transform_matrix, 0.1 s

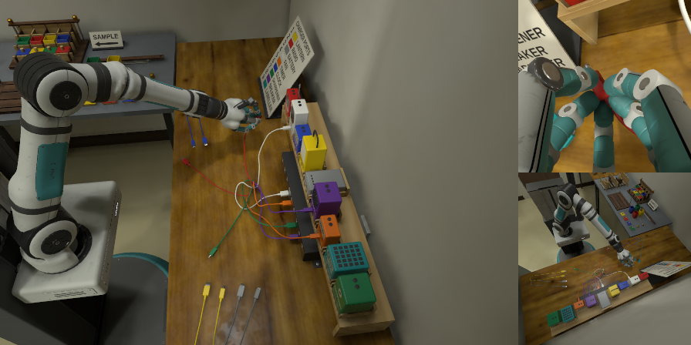R 609 415 95, 72 33 -61, -55 -28 -79, 13, tips 0 -22 146, 13 -5 146, 7 8 146, -7 8 146, -12 -4 146. Base. Camera 509 -464 906, 8 62 -78, 99 -12 1
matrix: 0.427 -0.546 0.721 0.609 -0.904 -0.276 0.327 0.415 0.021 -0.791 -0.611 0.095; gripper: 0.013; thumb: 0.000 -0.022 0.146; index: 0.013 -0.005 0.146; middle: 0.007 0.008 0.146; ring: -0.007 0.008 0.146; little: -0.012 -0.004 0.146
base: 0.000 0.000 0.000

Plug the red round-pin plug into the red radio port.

matrix: 0.204 -0.586 0.784 0.626 -0.979 -0.128 0.159 0.424 0.007 -0.800 -0.600 0.083; gripper: 0.000; thumb: 0.000 -0.019 0.145; index: 0.007 -0.002 0.143; middle: 0.003 0.004 0.143; ring: -0.002 0.004 0.143; little: -0.006 -0.003 0.143
